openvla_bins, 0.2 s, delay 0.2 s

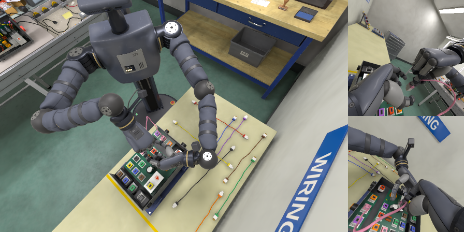R -96 112 626, 6 47 88, 70 61 -38, 0, tips 15 39 125, 16 53 126, 6 45 62, -10 43 56, -22 42 51. L -88 131 646, -71 -44 55, 67 -66 34, 32, tips 15 -15 124, 15 -79 125, 7 -44 74, -10 -41 64, -22 -39 58. Base. Camera 862, -8 -43 -90

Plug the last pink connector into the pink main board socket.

125 126 129 128 128 128 0 128 128 128 128 128 128 128 128 128 128 128 128 128 128 128 141 126 122 125 132 126 87 128 128 128 128 128 128 128 128 128 128 129 129 128 128 128 128 128 128
